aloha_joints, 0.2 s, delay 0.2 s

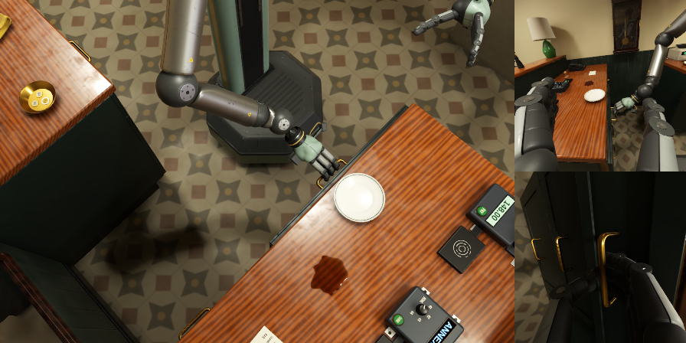R joints 28 48 -92 86 27 -27 75, 536 -247 51, 76 14 -63, 64 0 77, 0, tips 0 -4 143, 23 10 148, 0 8 146, -23 5 146. L joints 33 38 -27 85 -64 34 107, 574 80 421, 8 -99 -8, -98 -6 -20, 126, tips 0 76 145, 23 -74 147, 0 -74 147, -23 -74 147. Torso joints 868. Camera 746 -708 1420, -25 21 -94, 71 71 -3
[0.578, 0.661, -0.478, 1.480, -1.112, 0.595, 1.864, 1.00, 0.000, 0.076, 0.145, 0.023, -0.074, 0.147, 0.000, -0.074, 0.147, -0.023, -0.074, 0.147, 0.497, 0.833, -1.609, 1.497, 0.469, -0.472, 1.312, 0.00, 0.000, -0.004, 0.143, 0.023, 0.010, 0.148, 0.000, 0.008, 0.146, -0.023, 0.005, 0.146, 0.868]

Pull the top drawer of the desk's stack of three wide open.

[0.573, 0.663, -0.474, 1.489, -1.110, 0.593, 1.867, 1.00, 0.000, 0.076, 0.145, 0.023, -0.074, 0.147, 0.000, -0.074, 0.147, -0.023, -0.074, 0.147, 0.359, 0.927, -1.703, 1.652, 0.713, -0.425, 1.180, 0.00, 0.000, 0.020, 0.127, 0.023, -0.010, 0.138, 0.000, -0.010, 0.138, -0.023, -0.011, 0.139, 0.868]
